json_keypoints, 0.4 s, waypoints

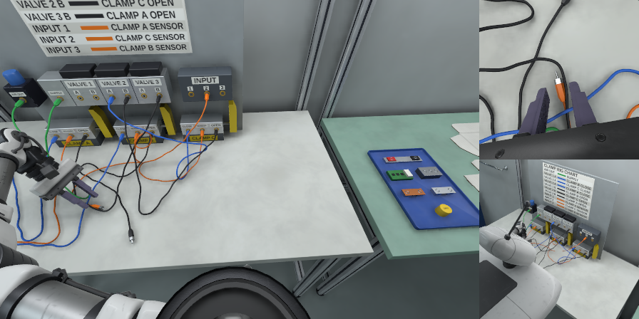R 620 419 47, -18 -47 -87, -93 36 0, 29. Base. Head -4 48. Camera 249 -6 603, 67 -5 -74, -7 -100 0
{"arm": {"points": [641.4, 475.6, 150.9, 642.5, 410.7, 47.0, 597.2, 428.0, 47.1]}, "base": [0.0, 0.0, 0.000], "head": [-0.070, 0.838]}

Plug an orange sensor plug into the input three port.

{"arm": {"points": [643.9, 430.4, 133.9, 645.2, 367.1, 29.9, 605.7, 379.8, 30.0]}}
